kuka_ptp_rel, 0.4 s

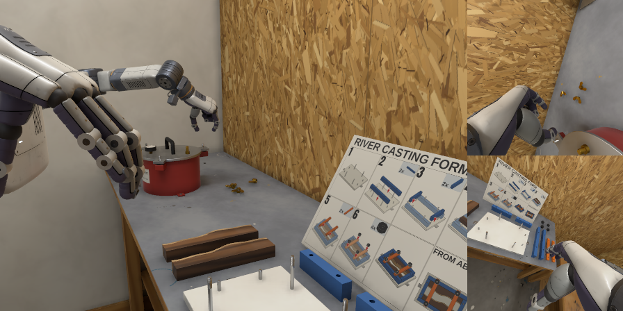R joints -37 71 81 123 89 -98 14, 344 -481 347, 0 0 -100, 100 0 0, 96, tips 15 -12 123, 21 106 124, 4 106 125, -13 107 122, -28 104 102. L joints 77 83 -73 117 52 -72 22, 516 465 228, 4 46 -88, -99 12 2, 27, tips 15 -17 124, 16 -74 125, 6 -43 73, -10 -40 65, -22 -39 59. Torso joints 694. Camera 457 -822 450, 11 96 -24, 99 -12 -2

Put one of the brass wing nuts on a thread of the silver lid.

R: PTP_REL {A1 -0.08, A2 -0.10, A3 -0.17, A4 0.03, A5 -0.12, A6 0.19, A7 -0.06}
L: PTP_REL {A1 -5.31, A2 -8.40, A3 -8.19, A4 -3.55, A5 -18.56, A6 5.86, A7 4.65}
L: GRIP(35.1)
L: SET_thumb({thumb_x -0.4, thumb_y 6.5, thumb_z 0.1})
L: SET_index({index_x -0.3, index_y -8.5, index_z 0.4})
L: SET_middle({middle_x 0.0, middle_y 0.0, middle_z 1.3})
L: SET_ring({ring_x 0.0, ring_y 0.0, ring_z 1.4})
L: SET_little({little_x 0.0, little_y -0.1, little_z 0.9})
SET_torso({t1 1.1})
